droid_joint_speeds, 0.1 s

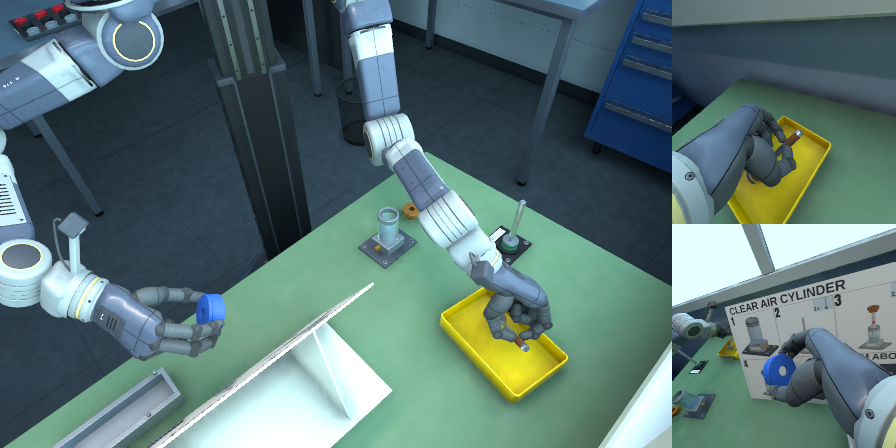R joints 74 75 -101 84 139 -45 -12, 506 -216 200, -15 80 -58, 98 18 0, 46, tips 15 15 124, 24 76 125, 6 77 125, -10 43 56, -22 42 51. L joints -3 34 -5 65 -30 -68 89, 663 226 65, 41 -16 -90, -37 -93 0, 2, tips 21 -34 107, 19 -55 108, 6 -45 63, -10 -43 55, -22 -42 51. Torso joints 621. Base. Camera 915 -130 751, -65 19 -73, 36 93 -7

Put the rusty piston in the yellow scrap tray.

[0.00, 0.00, 0.00, 0.00, 0.00, 0.00, 0.00, 0.67, 0.000, 0.000, 0.000, 0.000, 0.000, 0.000, 0.000, 0.000, 0.000, 0.000, 0.000, 0.000, 0.000, 0.000, 0.000, -0.11, 0.59, -0.03, -1.08, -0.03, -0.20, -0.07, 1.00, 0.000, 0.000, 0.000, 0.000, 0.000, 0.000, 0.000, 0.000, 0.000, 0.000, 0.000, 0.000, 0.000, 0.000, 0.000, 0.000, 0.000, 0.000, 0.00]
